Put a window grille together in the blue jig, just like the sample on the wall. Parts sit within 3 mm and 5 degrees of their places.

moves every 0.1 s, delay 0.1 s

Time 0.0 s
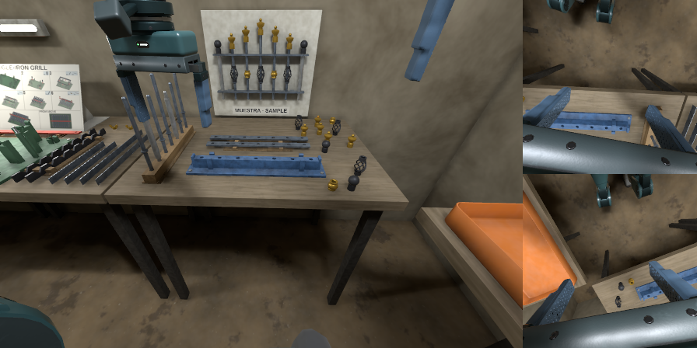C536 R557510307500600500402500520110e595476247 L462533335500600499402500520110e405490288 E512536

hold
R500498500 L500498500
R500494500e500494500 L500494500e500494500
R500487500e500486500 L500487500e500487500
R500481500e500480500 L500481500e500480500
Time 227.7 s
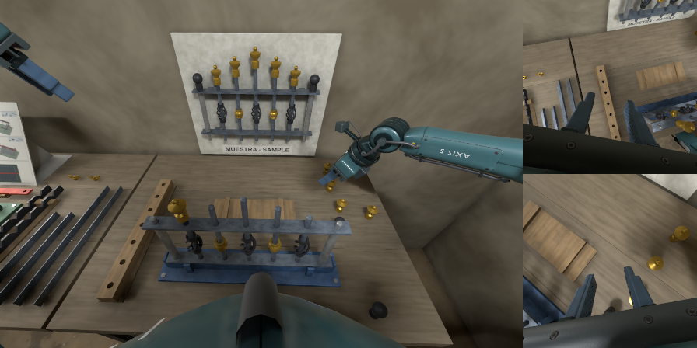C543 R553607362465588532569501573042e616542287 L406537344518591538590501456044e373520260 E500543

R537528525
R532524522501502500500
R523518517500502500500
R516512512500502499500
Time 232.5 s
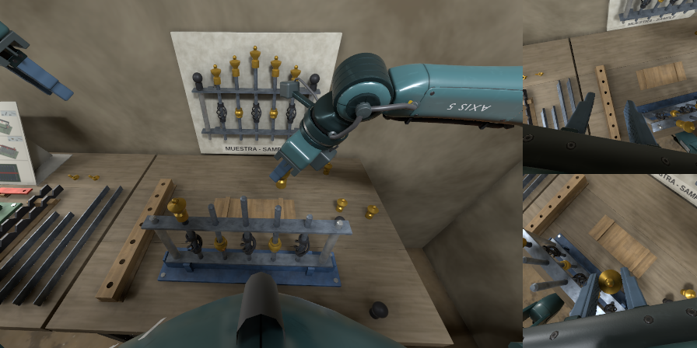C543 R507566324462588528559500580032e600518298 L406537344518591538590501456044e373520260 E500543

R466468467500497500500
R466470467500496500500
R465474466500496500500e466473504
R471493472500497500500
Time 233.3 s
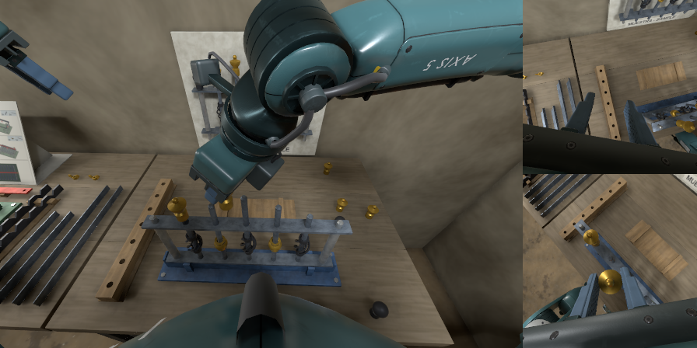C543 R485558302460588525552500585032e580507303 L406536344518591538590501456044e373520260 E500543

hold
R500500500
hold
hold
hold
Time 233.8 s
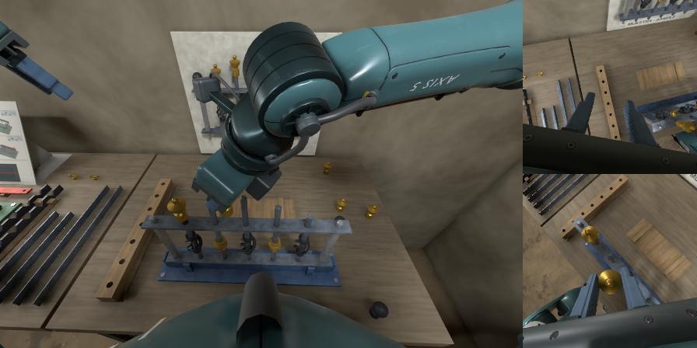C543 R485560303460588525552500585032e580508304 L406536344518591538590501456044e373520260 E500543

R495498504
R489497508
R484498511
R483500512
R486503510
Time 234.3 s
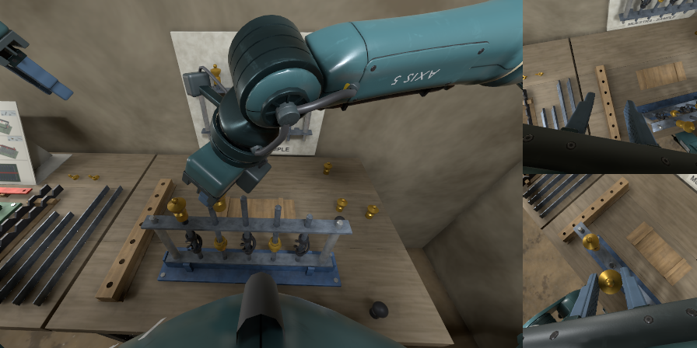C543 R480559306460588525552500586032e575508305 L406536344518591538590501456044e373520260 E500543

R490505507
R495504504
hold
hold
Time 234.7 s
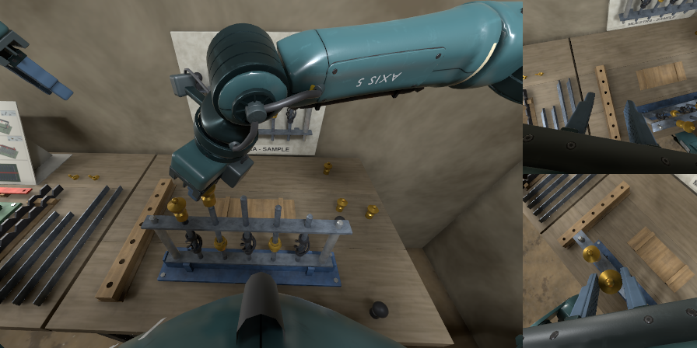C543 R476561309460588525552500586032e572509306 L406536344518591538590501456044e373520260 E500543

hold
R500501499
R501503499
R501504499
R500504500
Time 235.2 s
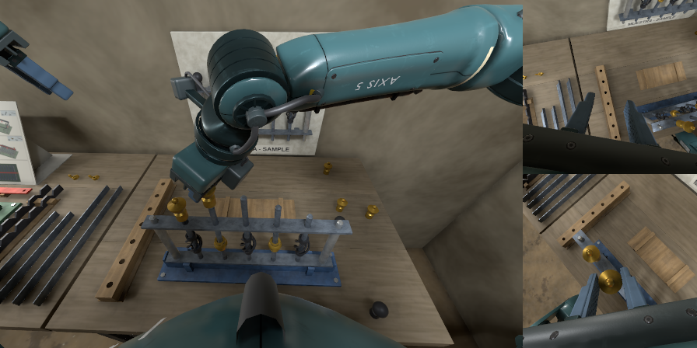C543 R476562308460588525552500585032e572510306 L406536344518591538590501456044e373520260 E500543

R500504500
R500504500
R500504500
R500505500
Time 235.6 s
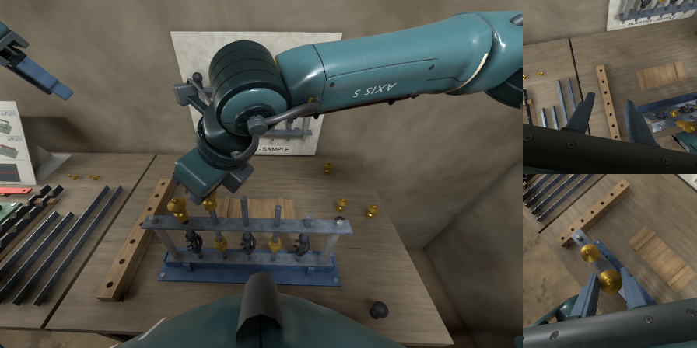C543 R476564309460588525552500585032e572511307 L406536344518591538590501456044e373520260 E500543

R500505500
R500505500
R500504500
R500504499
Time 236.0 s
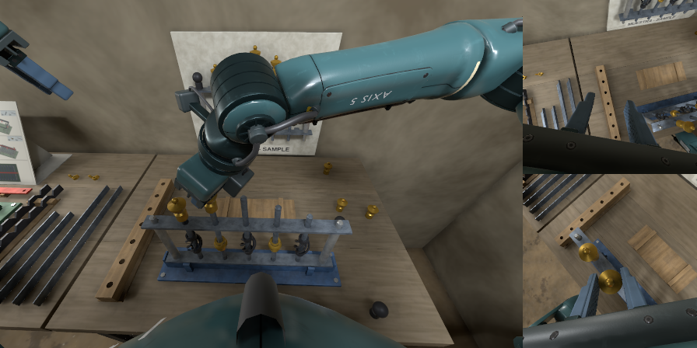C543 R476566309460588525552500585032e572512307 L406536344518591538590501456044e373520260 E500543

R500503500
R500503500
R501503500
R500500500
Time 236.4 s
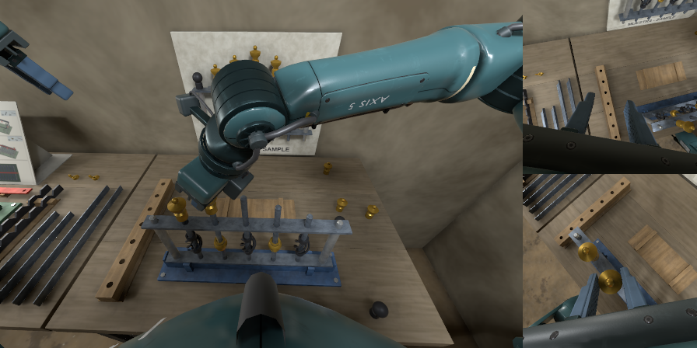C543 R476567309459588525552500586032e572512307 L406536344518591538590501456044e373520261 E500543

hold
hold
hold
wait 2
R501500500500500500510
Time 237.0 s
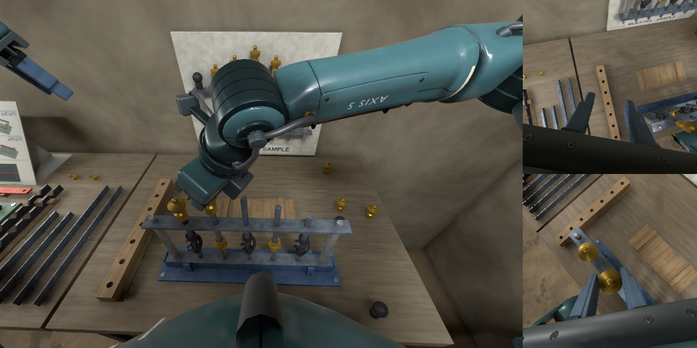C543 R476567309460588525552500585032e572512307 L406536344518591538590501456044e373520260 E500543

R501500500500500500509
hold
hold
hold
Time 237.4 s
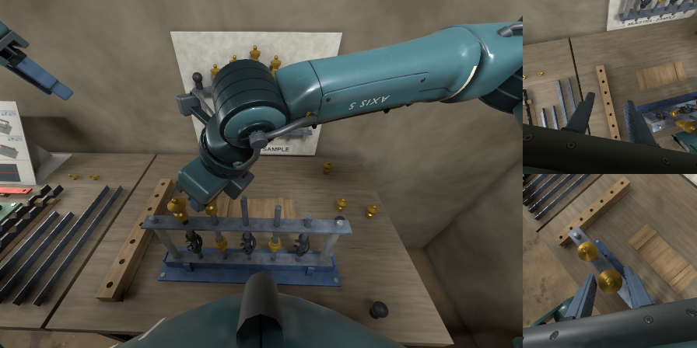C543 R476567309460588525552500586041e572512307 L406536344518591538590501456044e373520260 E500543

R504496498
R509490494
R519483492
R528479491
R538482500
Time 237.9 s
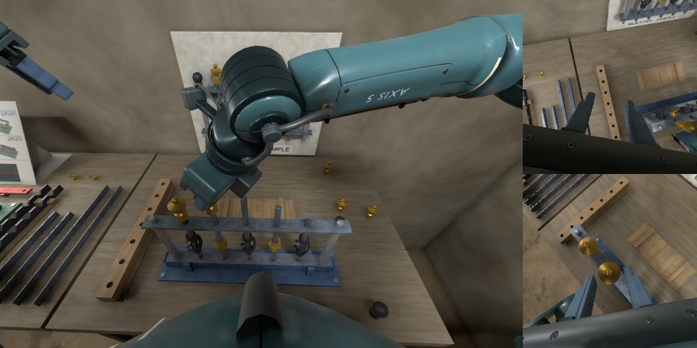C543 R482562306459588525552500585041e580510305 L407536344518591538590501456044e373520260 E500543

R545490513
R548503522
R548512525
R545521524e541522479
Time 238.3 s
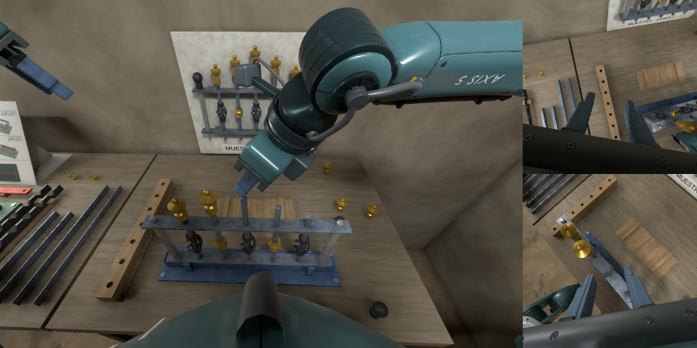C543 R501560312459588525552500585041e600516297 L406536344518591538590501456044e373520260 E500543

R542528523e536523479
R540532522e532525479
R540533522e528523478
R539533521
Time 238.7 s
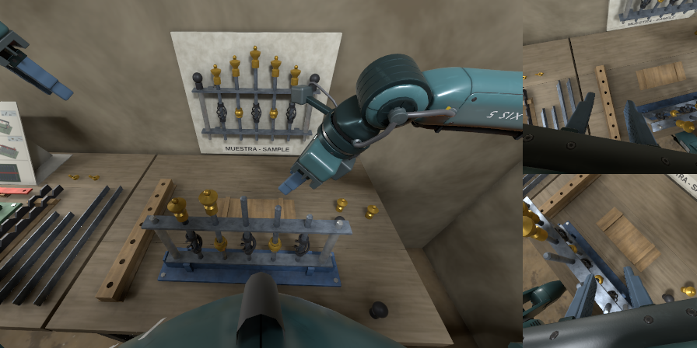C543 R518572322460588525552500586041e614526288 L406537344518591538590501456044e373520260 E500543

R539533521500500500500
R539533521
R540534521
R540534521
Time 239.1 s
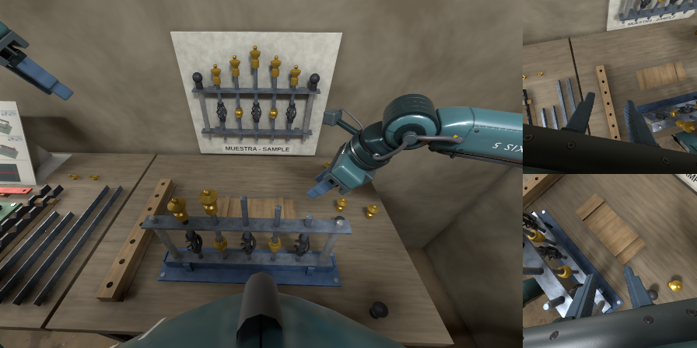C543 R535586331459588525552500586041e622534279 L406536344518591538590501456044e373520260 E500543

R539533521
R540533521
R539533521
R539533521e502507496
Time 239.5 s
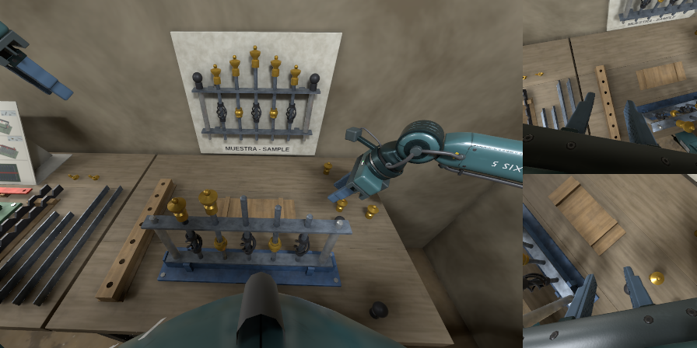C543 R552600340460588525552500586041e626540274 L406536344518591538590501456044e373520260 E500543

R539532521
R536529520500499499500
R532527517
R524521513
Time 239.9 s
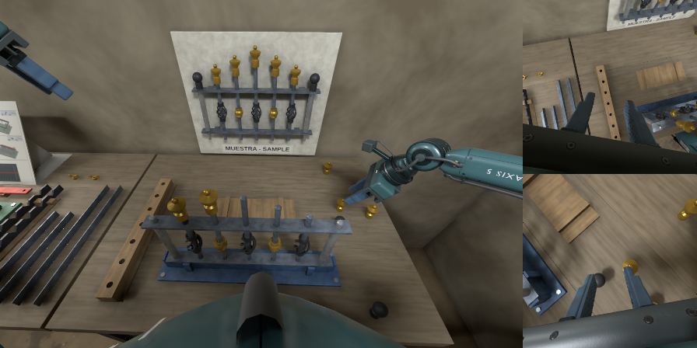C543 R567613348460588524551500586041e625543274 L406536344518591538590501456044e373520261 E500543

R517514509
R509507505
R503502502
hold
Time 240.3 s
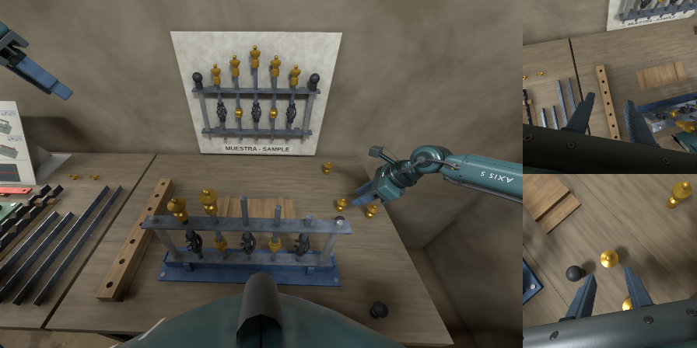C543 R574618352460588524551500586041e625545274 L406536344518591538590501456044e373520260 E500543

R500500500
R500500500500500500510
R497503502
R492508504
R488514506
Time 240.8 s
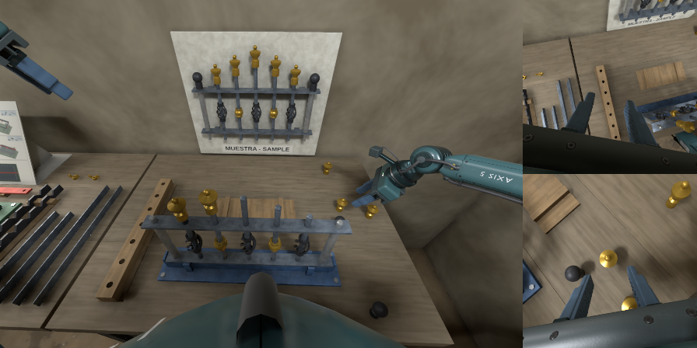C543 R573619352460588524551500586051e624546276 L406536344518591538590501456044e373520261 E500543

R487517508
R487517507
R490515506
R493513505
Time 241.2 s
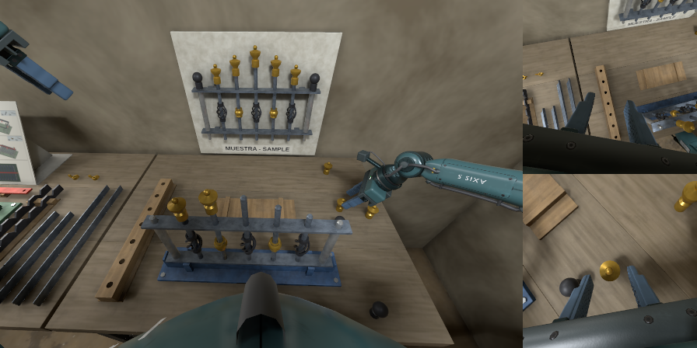C543 R568626355460588524551500586051e620549281 L406536344518591538590501456044e373520260 E500543

R494511504
R496508502
hold
hold
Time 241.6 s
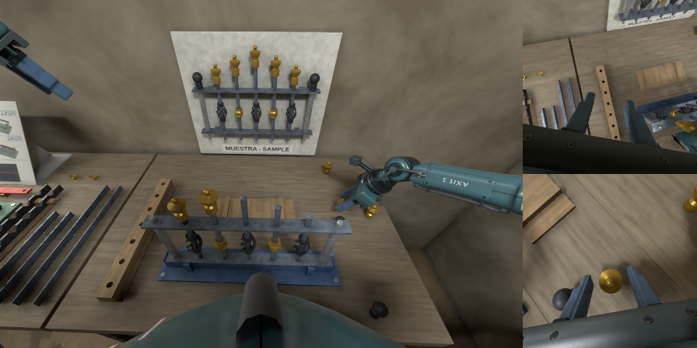C543 R566630356460588524551500586051e618551283 L406536344518591538590501456044e373520260 E500543

R500500500500500500460
R500500500500500500460
R500500500500500500460
R500500500500500500460
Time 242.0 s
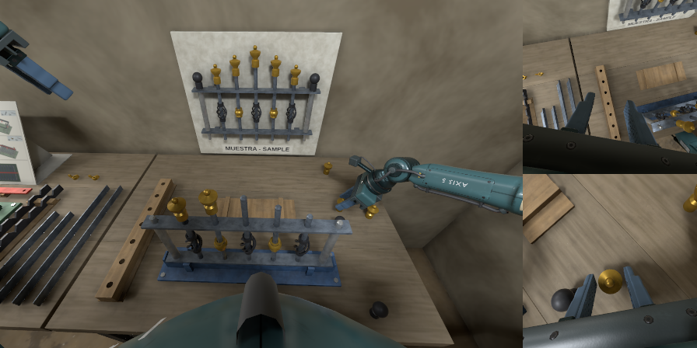C543 R566630356460588524551500586032e618551283 L406536344518591538590501456044e373520260 E500543

hold
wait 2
R500494500
R500484500
R495472497501499500500
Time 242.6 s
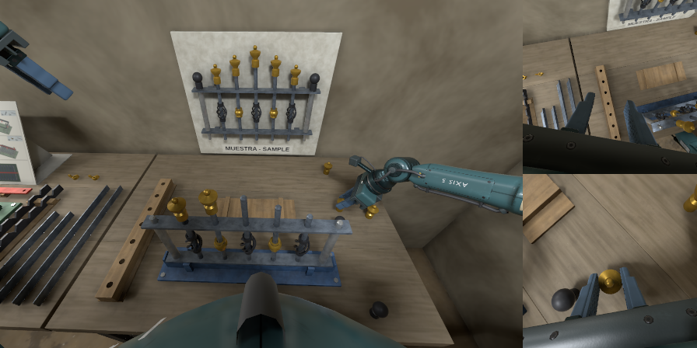C543 R565629356460589524551500586031e619550282 L406536344518591538590501456044e373520260 E500543

R488463492500498500500
R478459484500495500500e507481494
R471460478500493500500e505481496
R466463474500492500500
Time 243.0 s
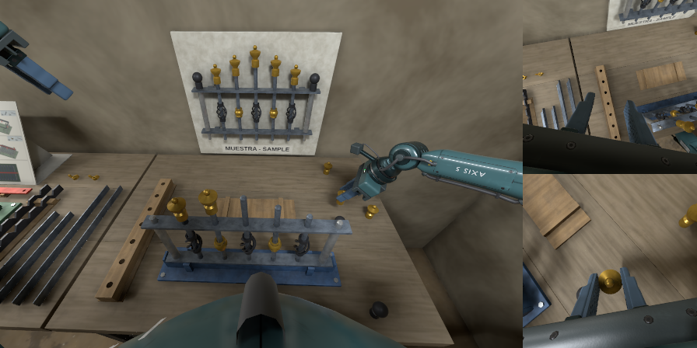C543 R559613351459588523547499588031e622543280 L406536344518591538590501456044e373520260 E500543

R464463473499492501500
R464463473499491501500
R464463473500491500500
R464462473500492500500
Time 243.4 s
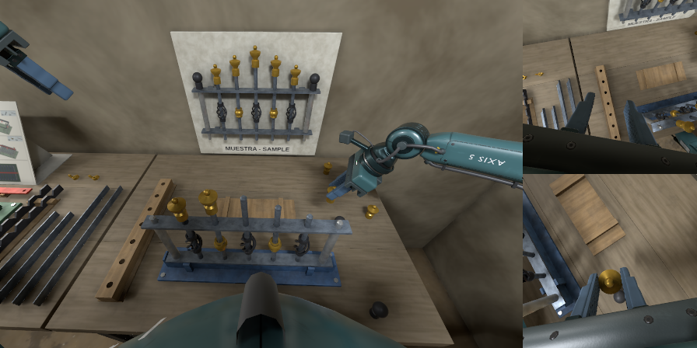C543 R544598340456588517536500593031e621537280 L406536344518591538590501456044e373520260 E500543

R464463473499492500500
R463463473499491500500e489483513
R463462473500491500500e489482513
R464462473500492501500e485480514
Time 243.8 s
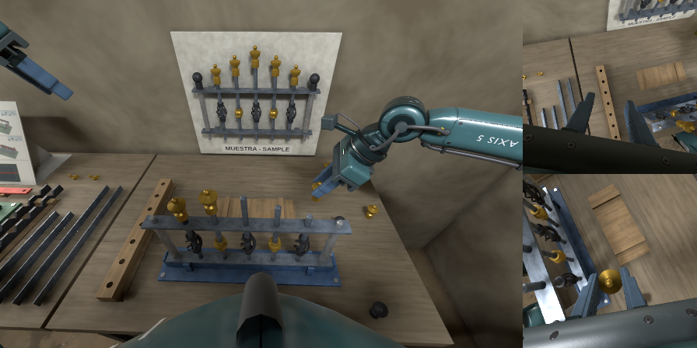C543 R529582329455589511524500597031e617530285 L406536344518591538590501456044e373520260 E500543

R464463472500492501500
R465463473500491500500
R464462473500491500500
R467465475499492500500
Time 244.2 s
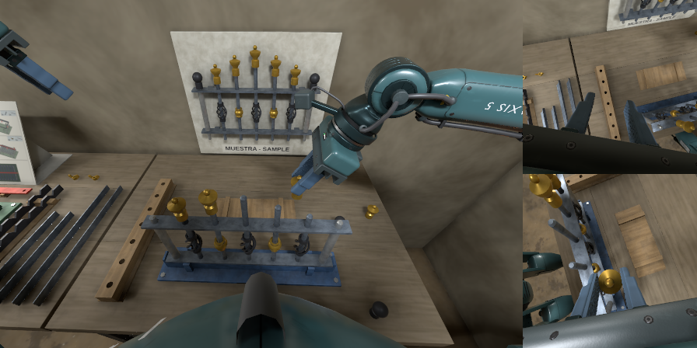C543 R514566317454589506512499599031e609522292 L406536344518591538590501456044e373520260 E500543

R471470477499493500500
R477476483500495501500
R484483488500497501500
R491490494500498501500
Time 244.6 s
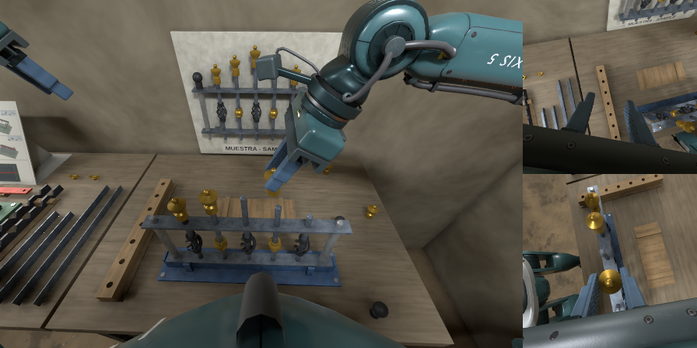C543 R503555308454589502503500600031e601516296 L406536344518591538590501456044e373520261 E500543

hold
hold
hold
R500500500
R499500500
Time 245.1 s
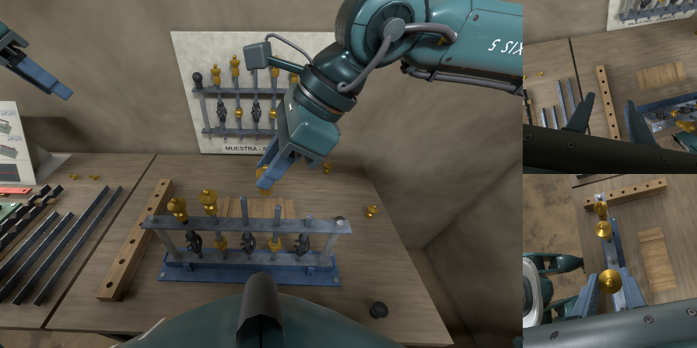C543 R501553307453588501502500600031e600515297 L406536344518591538590501456044e373520260 E500543

R493500500
R486499500
R481500500e483492508
R481502500
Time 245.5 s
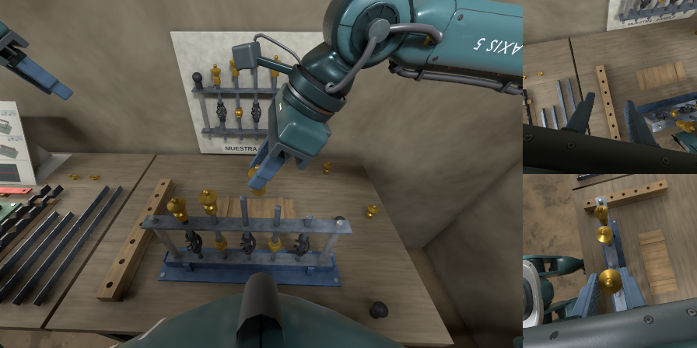C543 R496553307453588501502500600031e596514299 L406536344518591538590501456044e373520260 E500543

R485506501
R490507500
R495505500
hold
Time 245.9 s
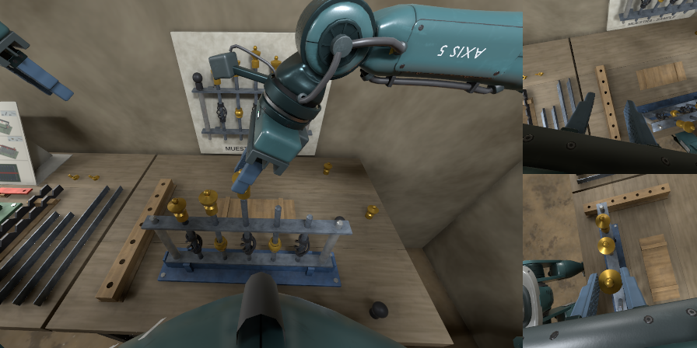C543 R492556307453588501502500600031e592514301 L406537344518591538590501456044e373520260 E500543

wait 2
R501500500
R501502501
R500504501
R500504501
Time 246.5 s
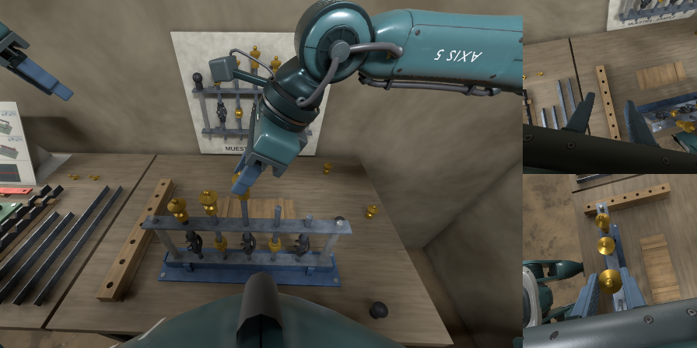C543 R492557308453588501502500600031e592514301 L406537344518591538590501456044e373520260 E500543

R500504500
R500504499
R500504499
R501505500
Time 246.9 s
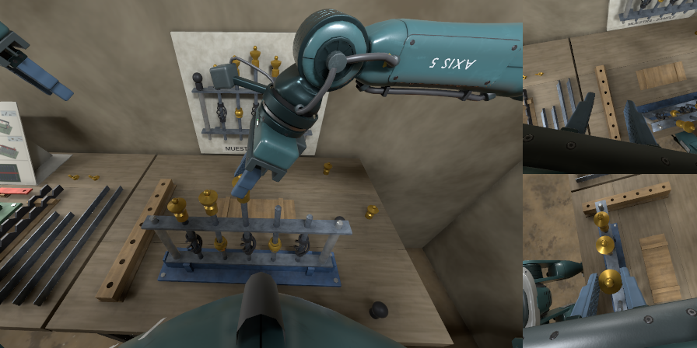C543 R492559307453588501502500600031e592515302 L406537344518591538590501456044e373520260 E500543

R501505500
R500505500
R500504500
R500503500
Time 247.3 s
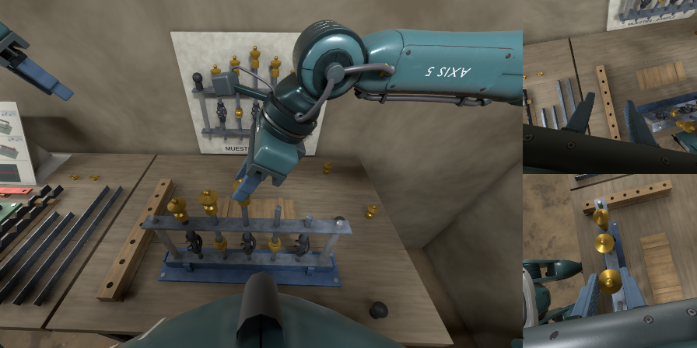C543 R492561307453588501502500600031e592516302 L406537344518591538590501456044e373520260 E500543

R500503500
R500503500
R500500500
hold
hold
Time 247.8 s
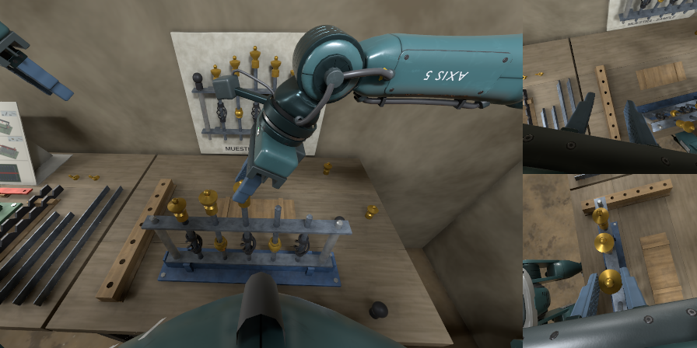C543 R492561308453588501502500600031e592516302 L406537344518591538590501456044e373520260 E500543

hold
hold
hold
R500500500500500500510
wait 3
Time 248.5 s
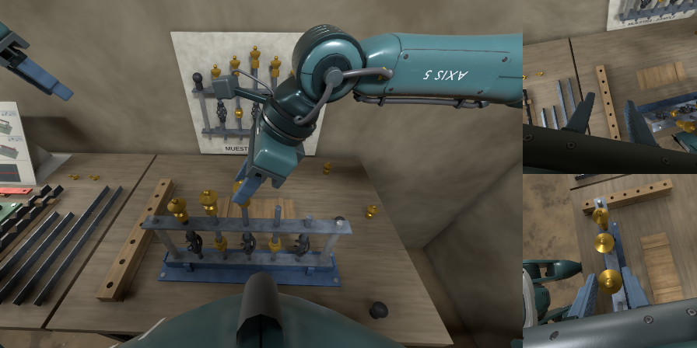C543 R492561308453588501502500600041e592516302 L406537344518591538590501456044e373520260 E500543

hold
R505496500
R512490500
R522485501
R533484503
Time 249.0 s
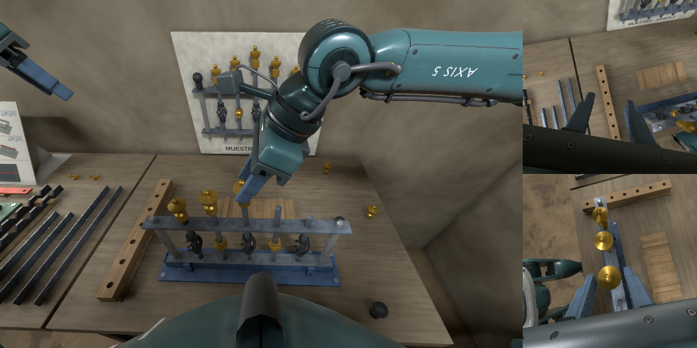C543 R495559308453588501502500600041e596516299 L406537344518591538590501456044e373520260 E500543

R540495508
R544513514
R545526517
R544530518
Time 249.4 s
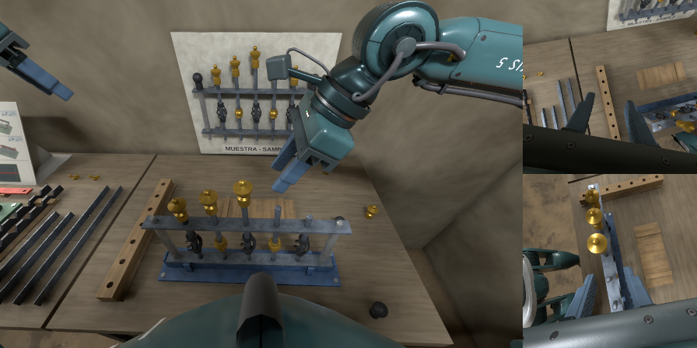C543 R512560312453588501502500600041e611523291 L406537344518591538590501456044e373520260 E500543

R544531519e526519476
R544531519e524517475
R544530519e519515477
R544530519
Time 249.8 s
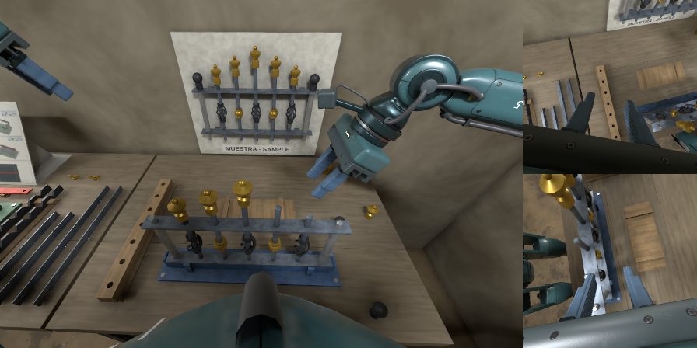C543 R531573320453588501502500600041e621531280 L406537344518591538590501456044e373520260 E500543

R544530519
R544530519
R544531519
R544531519
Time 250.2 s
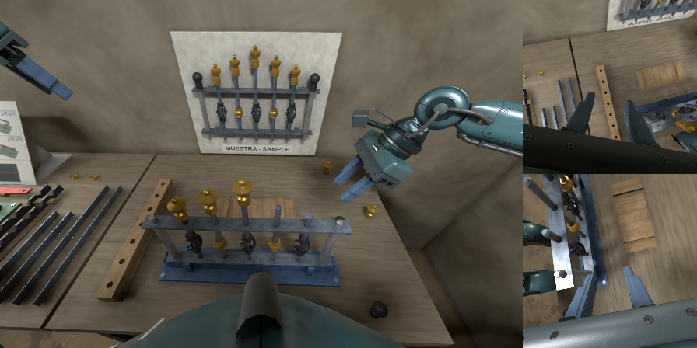C543 R549585328453588501502500600041e627537273 L406536344518591538590501456044e373520261 E500543

R544530519
R544530519
R544530518
R544530518e499504502
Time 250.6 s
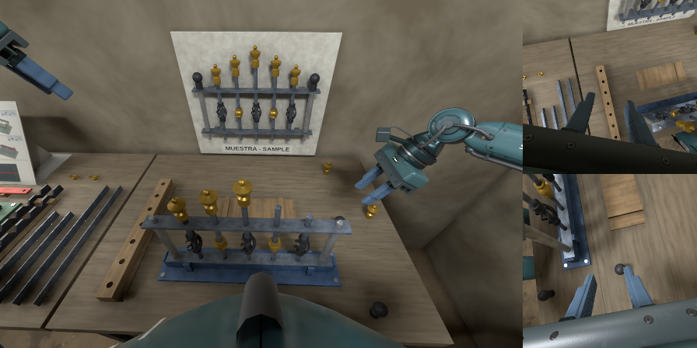C543 R568598336453588501502500600041e628541270 L406536344518591538590501456044e373520261 E500543

R543529519e496505507
R543529520
R540528517
R536525515
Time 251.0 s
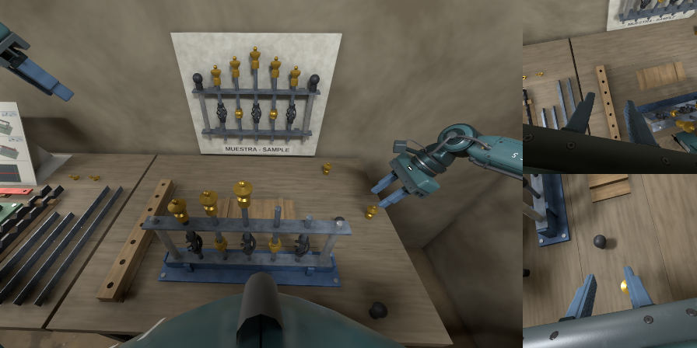C543 R587611344453588501502500600041e626545273 L406537344518591538590501456044e373521260 E500543

R527518512
R519513509
R511507505
hold
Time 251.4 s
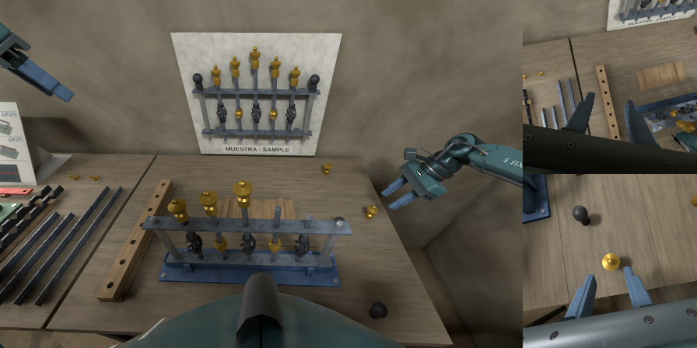C543 R597619349453588501502500600041e623548277 L406537344518591538590501456044e373521260 E500543

hold
R499501500500500500510
R494505500
R489511500
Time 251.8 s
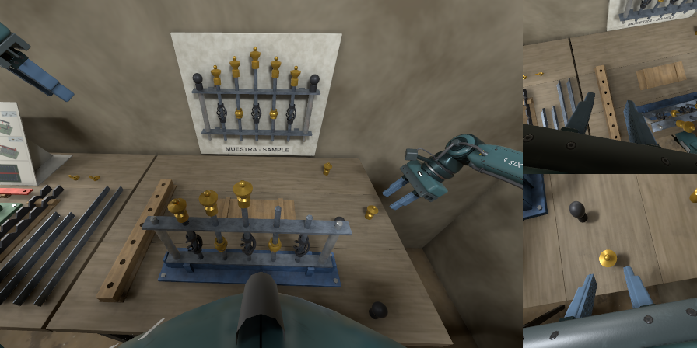C543 R597619349453588501502500600049e623549277 L406537344518591538590501456044e373521260 E500543

R484515499
R483517499
R486517499
R490515500
